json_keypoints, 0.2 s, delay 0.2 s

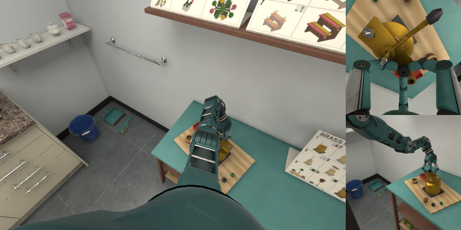R 603 -50 170, 0 0 -100, 16 99 0, 28, tips 0 -22 136, 19 11 136, -19 11 135. Base. Camera 101 27 918, 58 22 -78, 35 -93 0
{"arm": {"points": [602.5, -49.4, 289.7, 599.1, -73.4, 169.8, 606.6, -26.4, 169.6], "thumb": [0.0, -22.4, 135.5], "index": [18.8, 10.9, 135.6], "middle": [-19.2, 11.1, 135.3]}, "base": [0.0, 0.0, 0.000]}

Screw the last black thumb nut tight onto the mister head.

{"arm": {"points": [602.9, -48.5, 288.5, 599.5, -72.5, 168.6, 607.0, -24.8, 168.5], "thumb": [0.0, -22.6, 135.6], "index": [18.5, 10.8, 135.4], "middle": [-19.4, 11.4, 135.3]}}
